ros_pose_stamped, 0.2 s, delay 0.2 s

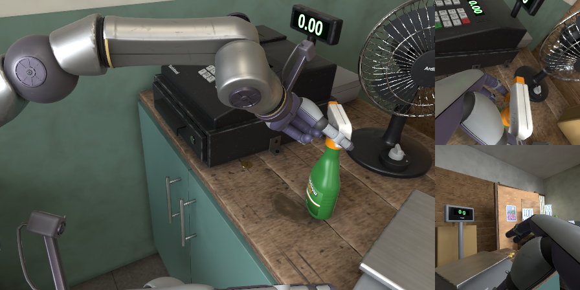R 478 -242 235, 84 9 -53, 43 -69 58, 106, tips 16 -12 136, 28 115 137, 6 116 138, -18 116 134. L 791 3 178, 68 -51 -53, -32 -85 41, 44, tips 16 -6 138, 27 -99 139, 5 -34 94, -11 -29 83. Camera 356 -384 536, 37 73 -58, 90 -44 2
right_pose: {position: {x: 0.4778, y: -0.2422, z: 0.2352}, orientation: {x: 0.796, y: 0.362, z: 0.459, w: 0.155}}
right_gripper: {position: 0.1056}
right_thumb: {thumb_x: 0.0164, thumb_y: -0.0121, thumb_z: 0.1357}
right_index: {index_x: 0.0284, index_y: 0.1147, index_z: 0.1373}
right_middle: {middle_x: 0.0055, middle_y: 0.1157, middle_z: 0.1379}
right_ring: {ring_x: -0.0176, ring_y: 0.1158, ring_z: 0.1339}
left_pose: {position: {x: 0.7911, y: 0.0033, z: 0.1781}, orientation: {x: 0.872, y: -0.062, z: 0.407, w: 0.263}}
left_gripper: {position: 0.0442}
left_thumb: {thumb_x: 0.0162, thumb_y: -0.0057, thumb_z: 0.1382}
left_index: {index_x: 0.0268, index_y: -0.0985, index_z: 0.1392}
left_middle: {middle_x: 0.0055, middle_y: -0.0344, middle_z: 0.0936}
left_ring: {ring_x: -0.0109, ring_y: -0.0292, ring_z: 0.0832}

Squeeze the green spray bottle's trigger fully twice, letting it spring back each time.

right_pose: {position: {x: 0.4778, y: -0.2421, z: 0.2353}, orientation: {x: 0.796, y: 0.362, z: 0.459, w: 0.155}}
left_pose: {position: {x: 0.7898, y: -0.0002, z: 0.1777}, orientation: {x: 0.868, y: -0.047, z: 0.401, w: 0.289}}
left_gripper: {position: 0.0225}
left_thumb: {thumb_x: 0.0180, thumb_y: -0.0370, thumb_z: 0.1341}
left_index: {index_x: 0.0244, index_y: -0.0652, index_z: 0.1344}
left_middle: {middle_x: 0.0055, middle_y: -0.0320, middle_z: 0.0841}
left_ring: {ring_x: -0.0109, ring_y: -0.0275, ring_z: 0.0740}
